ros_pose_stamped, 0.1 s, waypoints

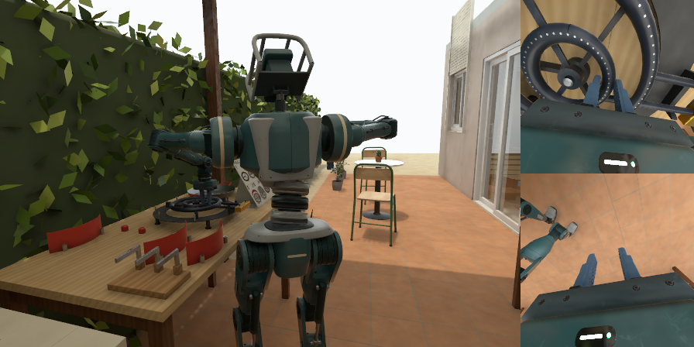R 441 -366 237, -1 0 -100, 79 -61 -1, 40. L 492 276 79, 0 0 -100, -51 -86 0, 25. Base. Camera -1064 282 471, 97 -18 -16, -19 -98 -3
right_pose: {position: {x: 0.4408, y: -0.3659, z: 0.2369}, orientation: {x: -0.898, y: -0.440, z: 0.003, w: 0.001}}
right_gripper: {position: 0.0402}
left_pose: {position: {x: 0.4924, y: 0.2756, z: 0.0793}, orientation: {x: -0.964, y: 0.265, z: -0.002, w: 0.001}}
left_gripper: {position: 0.0245}
base: {forward: 0.0000, left: 0.0000, turn_left: 0.000}

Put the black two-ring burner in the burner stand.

right_pose: {position: {x: 0.4409, y: -0.3657, z: 0.2376}, orientation: {x: -0.898, y: -0.440, z: 0.003, w: 0.001}}
left_pose: {position: {x: 0.4923, y: 0.2755, z: 0.0843}, orientation: {x: -0.964, y: 0.265, z: -0.003, w: 0.002}}
left_gripper: {position: 0.0000}
base: {forward: 0.0000, left: -0.0001, turn_left: -0.001}
